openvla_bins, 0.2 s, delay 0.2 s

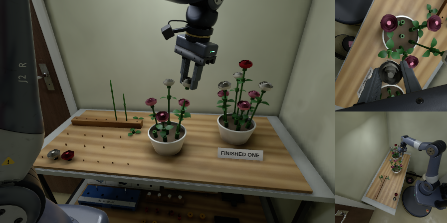R 62 -86 538, -11 82 57, -61 -51 61, 34. Base. Camera 477, -4 -88 -48

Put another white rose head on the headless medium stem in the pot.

126 140 132 131 127 129 74 128 128 128
